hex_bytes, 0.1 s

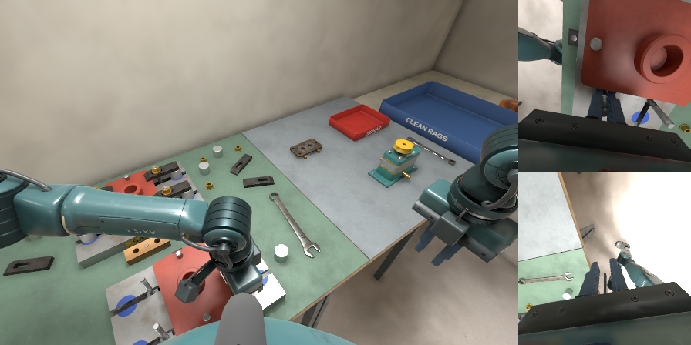R 293 394 220, 0 100 0, 55 0 -84, 20. L -41 499 203, 1 100 0, -53 0 85, 9. Base. Camera 1407, 0 69 72, 100 0 0

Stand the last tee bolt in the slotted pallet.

800800800800800800D1A800800800800800800D1A800800800
